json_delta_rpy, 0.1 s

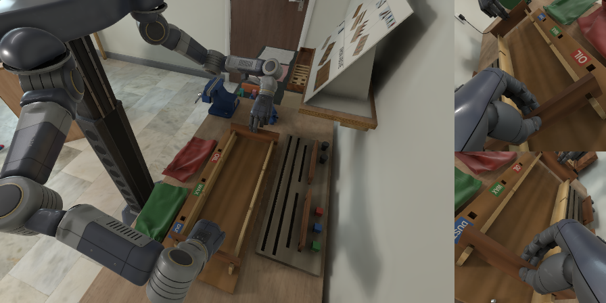R 513 -334 114, -1 5 -100, 0 100 5, 4, tips 15 38 124, 23 56 125, 6 56 125, -10 43 55, -22 42 51. L 510 165 115, 0 -13 -99, 0 99 -13, 4, tips 15 -37 124, 22 -55 125, 6 -55 125, -10 -43 56, -22 -42 51. Base. Camera 642 -518 720, -23 64 -74, 94 35 1

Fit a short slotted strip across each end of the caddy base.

{"right": {"position": {"x": 0.1, "y": 0.2, "z": -1.6}, "grip": 0.00}, "left": {"position": {"x": -0.4, "y": 0.0, "z": -1.7}, "grip": 0.00}}
